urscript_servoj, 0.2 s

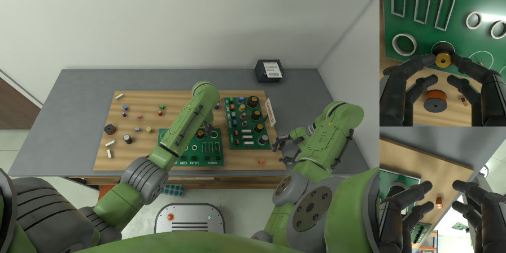R joints 41 -27 95 28 130 148 -120, 353 -378 62, -12 32 -94, -93 -36 0, 29, tips 18 -23 147, 18 22 146, -18 22 146, -18 -23 146. L joints -33 -6 64 46 42 -128 4, 473 -43 53, 6 2 -100, -28 96 1, 20, tips 19 18 147, 18 -18 146, -18 -15 146, -18 15 145. Torso joints 702. Base. Head 0 60. Camera 99 -1 732, 50 0 -87, 0 -100 0
servoj([0.7084, -0.4798, 1.6501, 0.4959, 2.2662, 2.5857, -2.0898]) # right
rq_move(196) # right
set_thumb([0.018, -0.023, 0.147]) # right
set_index([0.018, 0.022, 0.146]) # right
set_middle([-0.018, 0.022, 0.146]) # right
set_ring([-0.018, -0.023, 0.146]) # right
servoj([-0.5790, -0.1011, 1.1214, 0.8013, 0.7406, -2.2305, 0.0702]) # left
rq_move(214) # left
set_thumb([0.019, 0.018, 0.147]) # left
set_index([0.018, -0.018, 0.146]) # left
set_middle([-0.018, -0.015, 0.146]) # left
set_ring([-0.018, 0.015, 0.145]) # left
set_torso([0.702])
set_base([0.000, 0.000, 0.0000])
set_head([0.0015, 1.0493])

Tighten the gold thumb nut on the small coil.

servoj([0.7086, -0.4779, 1.6490, 0.4946, 2.2661, 2.5858, -2.0902]) # right
rq_move(195) # right
set_index([0.018, 0.023, 0.146]) # right
set_middle([-0.018, 0.023, 0.146]) # right
set_ring([-0.018, -0.023, 0.147]) # right
servoj([-0.5782, -0.0791, 1.0579, 0.8671, 0.7724, -2.2358, -0.4110]) # left
rq_move(247) # left
set_thumb([0.019, 0.010, 0.144]) # left
set_index([0.018, -0.011, 0.145]) # left
set_middle([-0.018, -0.010, 0.144]) # left
set_ring([-0.018, 0.010, 0.144]) # left
set_base([0.000, 0.000, 0.0003])
